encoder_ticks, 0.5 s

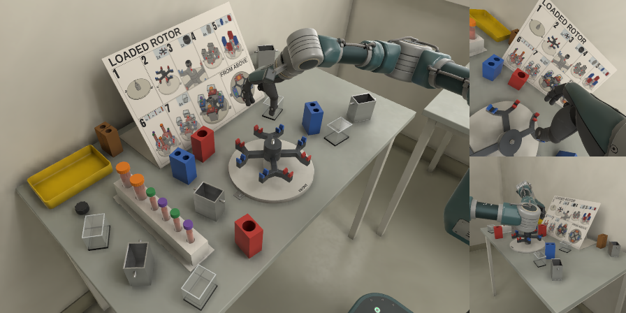R joints 76 23 -68 96 46 -91 61, 609 12 970, -1 0 -100, 100 4 -1, 58, tips 15 10 125, 24 83 126, 6 83 126, -10 40 65, -22 39 60. Torso joints 641. Base. Camera 95 632 1583, 50 -50 -71, -72 -70 -1
2916,2313,1280,3139,2566,1015,2737,58,15,10,125,24,83,126,6,83,126,-10,40,65,-22,39,60,641,0,0,2048

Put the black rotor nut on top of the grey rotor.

2917,2307,1277,3132,2565,1015,2737,58,15,10,125,23,83,126,6,84,126,-10,40,66,-21,39,60,641,11,20,2060
